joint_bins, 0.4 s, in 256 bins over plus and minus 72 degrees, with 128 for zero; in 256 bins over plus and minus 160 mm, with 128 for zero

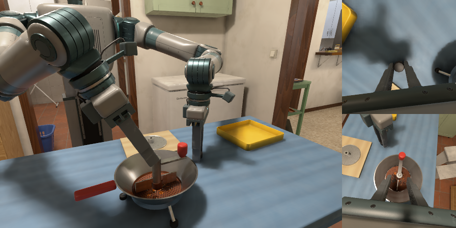R joints 68 4 -41 53 -115 92 -53, 779 20 130, 2 47 -88, 100 -4 0, 48. L joints 69 34 -76 83 -107 89 91, 681 227 18, 0 0 -100, 70 -72 0, 32. Torso joints 751. Base. Camera 1139 -117 346, -83 45 -32, 48 88 -1

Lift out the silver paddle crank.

126 125 126 122 127 122 125 95 128 128 128 128 128 128 128 0 128 128 128 128
